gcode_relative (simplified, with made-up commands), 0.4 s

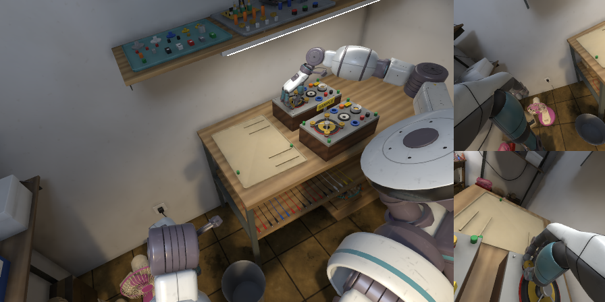R 788 -440 141, -1 -1 -100, 58 81 -2, 12, tips 18 43 153, 34 74 154, 9 75 155. L 512 456 294, 0 0 -100, -100 0 0, 119, tips 21 14 152, 30 -130 154, 6 -130 154. Base. Camera 130 503 944, 59 -42 -69, -69 -71 -16

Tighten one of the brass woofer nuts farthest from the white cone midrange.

T1 G91 G1 X-1.3 Y1.4 Z-0.6 A0.3 B-0.2 C-31.6 S0.0
T1 M100 (thumb) 2.1 8.3 -3.5
T1 M100 (index) -0.4 -3.6 -0.5
T1 M100 (middle) 0.2 -4.9 -1.8
